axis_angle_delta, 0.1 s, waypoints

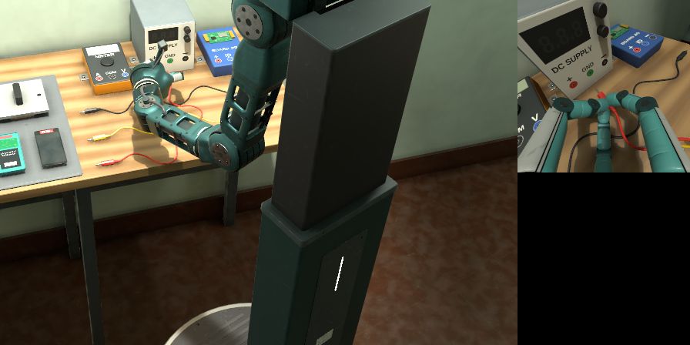R 546 -120 49, 46 -73 -50, -82 -15 -55, 0, tips 0 -1 143, 10 6 149, -10 6 149. Base. Camera -767 811 1311, 51 -50 -70, -64 -76 8

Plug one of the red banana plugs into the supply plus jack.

position: 2.8 0.9 -0.1; rotation: -0.25 0.30 0.92 5.5; gripper: 1.2; thumb: 0.0 0.6 -0.4; index: -2.6 -1.6 -2.2; middle: 2.7 -1.6 -2.2
base: 0.1 0.0 0.0
